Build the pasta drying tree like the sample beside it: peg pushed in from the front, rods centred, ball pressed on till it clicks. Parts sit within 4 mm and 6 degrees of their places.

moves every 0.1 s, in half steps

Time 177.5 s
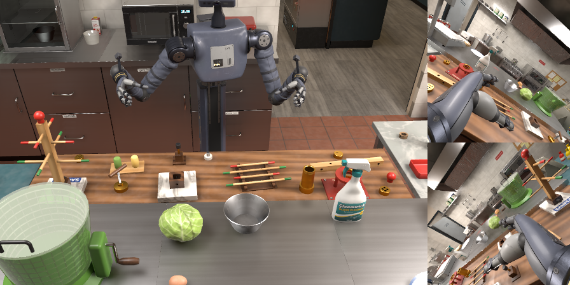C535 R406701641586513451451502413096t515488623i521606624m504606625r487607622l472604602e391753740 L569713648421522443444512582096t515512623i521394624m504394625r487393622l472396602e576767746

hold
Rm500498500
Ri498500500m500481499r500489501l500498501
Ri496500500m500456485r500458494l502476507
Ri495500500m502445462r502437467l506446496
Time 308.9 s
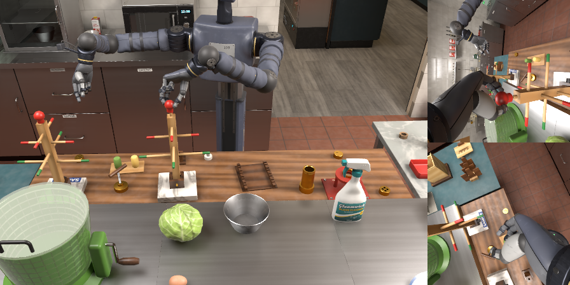C535 R354689614517563424443569545018t515523624i515570625m507543574r490540566l479539559e365673712 L448675572466581453581500442028t516476625i524433626m506433625r490457556l478458551e540675612

L502506500501502494500
L502508500
L502510500500500498500
L502512500e507498497
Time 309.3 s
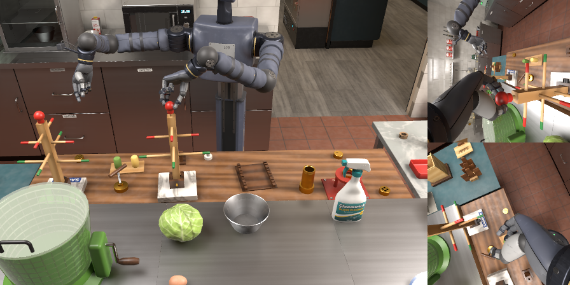C535 R354689614517563424443569545018t515523624i515570625m507543574r490540566l479539559e365673712 L449677572468583454581498441028t516476625i524433626m506433625r490457556l478458551e539675612

L502510500e507498497
L502508500e502508500
L500510502e500508500
L498510502
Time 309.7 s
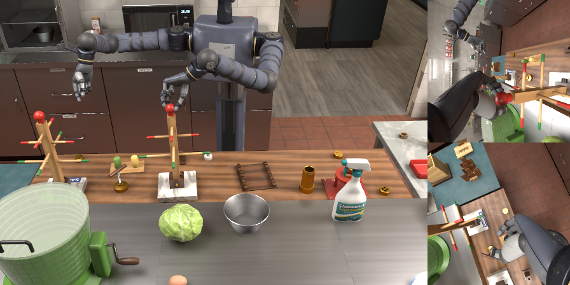C535 R354689613517563424443569544018t515523624i515570625m507543574r490540566l479539559e365672712 L449679572468583454581498441028t516476625i524433626m506433625r490457556l478458551e540676612

L500512500
L502512500
L502514500
L500518498
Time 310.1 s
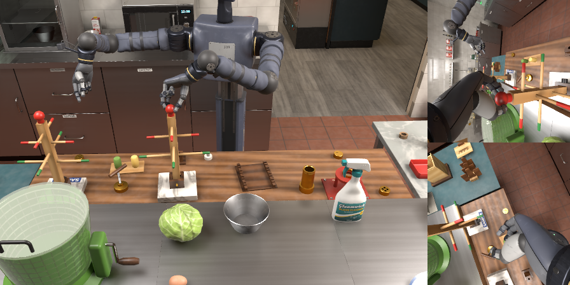C535 R354689614517563424443569544018t515523624i515570625m507543574r490540566l479539559e365672712 L449680572467582453581498441028t515476624i524433625m506433625r490457556l478458551e541677612

L499522496
L499526496
L501530496
L501532494t506463486i497518494m500516493
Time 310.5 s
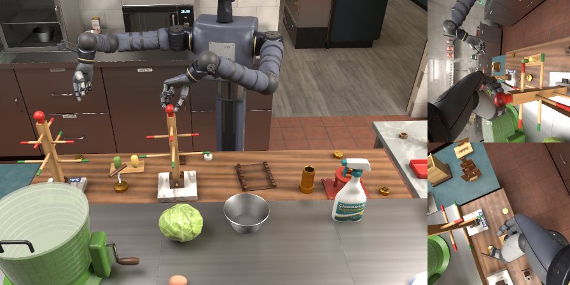C535 R354689614517563424443569544018t515523624i515570625m507543574r490540566l479539559e365672712 L449681573467581453581498441028t512477624i524434625m506433625r490457556l478458551e541678612

L499536494
L499502496500500498500
L499500494503500496500
L497504491
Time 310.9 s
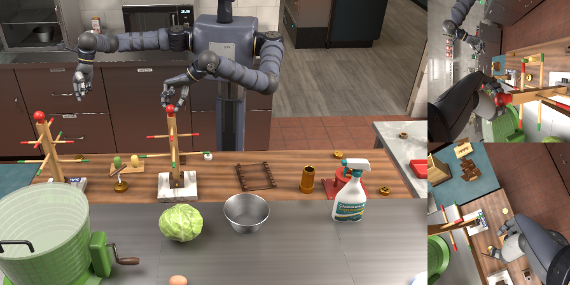C535 R354689614517563424443569545018t515523624i515570625m507543574r490540566l479539559e365672712 L449681572467582453581498441028t513477624i524434625m506433624r490457556l478458551e541678612

L500504498
hold
Lt505463486m499516494
hold
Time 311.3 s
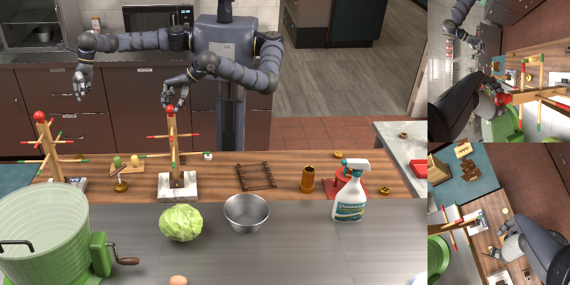C535 R354689614517563424443569544018t515523624i515570625m507543574r490540566l479539559e365672712 L449681572468582453581498441028t513477624i524434625m506433624r490457556l478458551e541678612

Lt504472491i498513496m500512496
L500504498502500498500t502490498i500505499m501504499
Lt501501500i500499500m501500500
Lt500502500i500498500m500498500
